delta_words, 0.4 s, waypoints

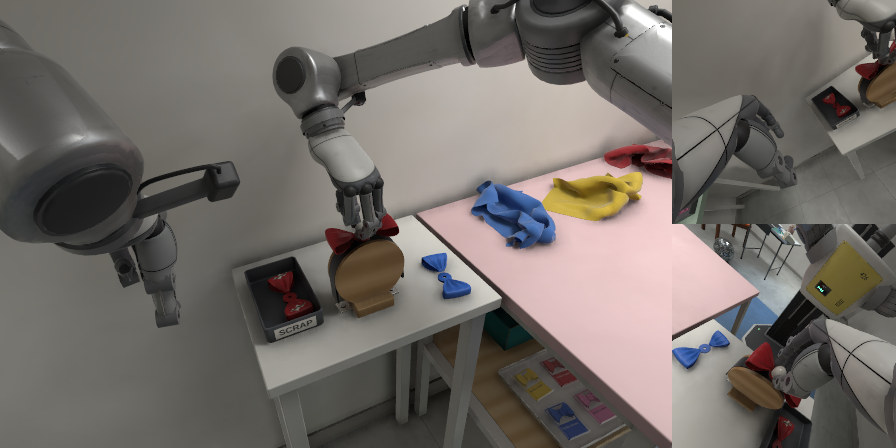R 12 358 523, 0 100 0, 49 0 -87, 12, tips 16 36 134, 26 65 136, 6 64 135, -11 43 69. L -191 284 307, 0 100 0, 42 0 -91, 19, tips 16 -26 122, 17 -75 123, 7 -47 80, -11 -43 71. Base. Camera 520, -4 56 83, 100 7 0

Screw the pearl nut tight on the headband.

R right 2 cw 15 close 12t502521493i498488496m500491496r500500495 L right 0 close 1t500500500i500500500m500500500r500500500 B500500500
